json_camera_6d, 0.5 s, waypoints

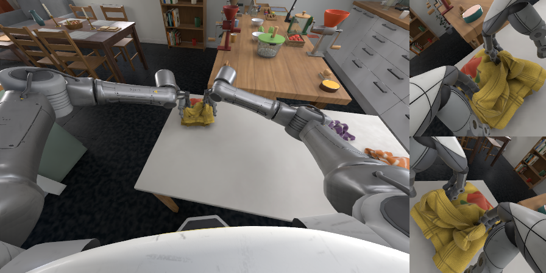R 29 -151 771, 2 73 68, -43 -61 67, 80, tips 11 3 134, 25 98 135, 6 99 135, -11 99 131. L -109 -135 758, 1 73 68, -26 66 -71, 56, tips 13 -14 134, 25 -87 135, 7 -87 135, -12 -87 131. Base. Camera 1412, 0 -60 -80
{"right": {"position": [0.029, -0.151, 0.771], "rotation": [-0.905, 0.304, -0.298, -0.425, -0.611, 0.668], "gripper": 0.080, "thumb": [0.011, 0.003, 0.134], "index": [0.025, 0.098, 0.135], "middle": [0.006, 0.099, 0.135], "ring": [-0.011, 0.099, 0.131]}, "left": {"position": [-0.109, -0.135, 0.758], "rotation": [0.966, 0.167, -0.199, -0.259, 0.660, -0.705], "gripper": 0.056, "thumb": [0.013, -0.014, 0.134], "index": [0.025, -0.087, 0.135], "middle": [0.007, -0.087, 0.135], "ring": [-0.012, -0.087, 0.131]}, "base": [0.000, 0.000, 0.000]}

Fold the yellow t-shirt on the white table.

{"right": {"position": [0.029, -0.160, 0.770], "rotation": [-0.905, 0.304, -0.298, -0.425, -0.611, 0.668], "gripper": 0.079, "thumb": [0.010, 0.003, 0.134], "index": [0.025, 0.099, 0.135], "middle": [0.006, 0.099, 0.135], "ring": [-0.011, 0.100, 0.131]}, "left": {"position": [-0.103, -0.136, 0.754], "rotation": [0.966, 0.167, -0.199, -0.260, 0.660, -0.705], "gripper": 0.034, "thumb": [0.014, -0.027, 0.134], "index": [0.025, -0.074, 0.135], "middle": [0.007, -0.075, 0.135], "ring": [-0.012, -0.074, 0.131]}, "base": [0.000, 0.000, 0.000]}
